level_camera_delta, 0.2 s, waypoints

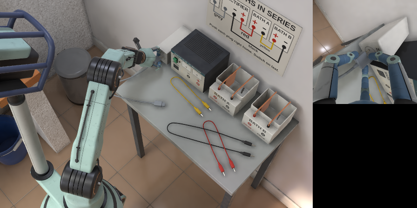R -63 1493 1132, 44 74 51, 90 -33 -29, 32, tips 0 -26 146, 16 9 143, -23 14 146. Base. Camera 2391, -4 86 51, 100 4 0

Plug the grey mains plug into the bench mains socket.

R502501502500500500485t500506498i500500500m505493497
